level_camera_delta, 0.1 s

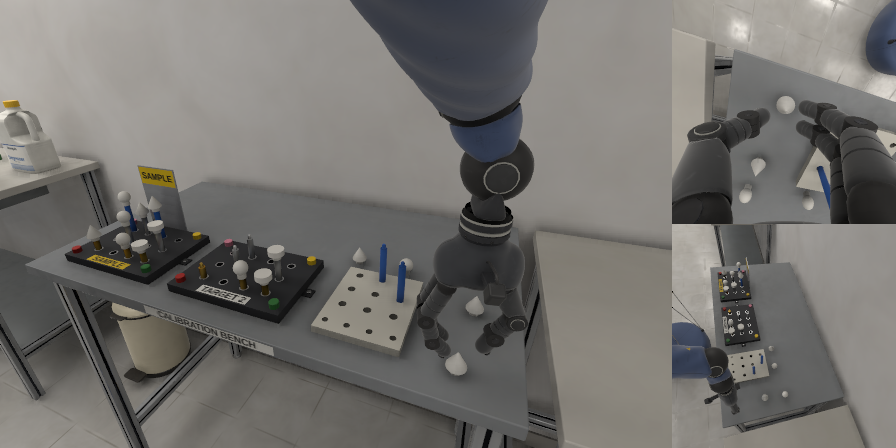R 179 394 396, 0 100 1, -99 0 17, 36, tips 0 -30 177, 15 28 178, -15 28 178. Base. Camera 462, -1 45 89, 100 2 0

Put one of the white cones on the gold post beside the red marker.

R499518500500500500499t500500500i500500500m500500500 B500500500
